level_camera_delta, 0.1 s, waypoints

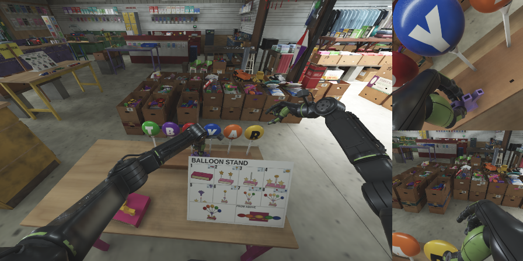R 360 368 557, -57 79 21, 19 -13 97, 40, tips 16 9 124, 15 84 125, 6 43 74, -10 41 66, -22 39 59. L 25 576 500, -1 98 -19, -6 -19 -98, 8, tips 15 -34 124, 24 -57 125, 6 -57 126, -10 -41 64, -21 -39 58. Base. Camera 698, 0 63 78, 100 0 0

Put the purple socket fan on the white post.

R500500500500500500501t500499500i500500500m500500499r500500500l501500499 L496466496500499500492t501489497i499506498m500505498r500500497l501500496 B500499500
